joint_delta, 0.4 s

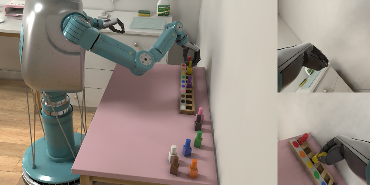R joints 70 20 -44 80 23 -86 44, 682 -180 842, 0 0 -100, 98 -18 0, 10, tips 15 35 125, 22 60 125, 4 59 125. L joints 20 88 -53 138 -47 -60 118, 476 337 854, 71 1 -71, -71 -1 -71, 0, tips 14 -43 124, 21 -53 125, 4 -49 125. Torso joints 197. Base. Camera -112 -1529 1560, 31 81 -51, 94 -34 3

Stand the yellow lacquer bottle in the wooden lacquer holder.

R492500498499495508503490t501516495i499490496m500494497 Lt499498499i500502499m500501500 B500500500
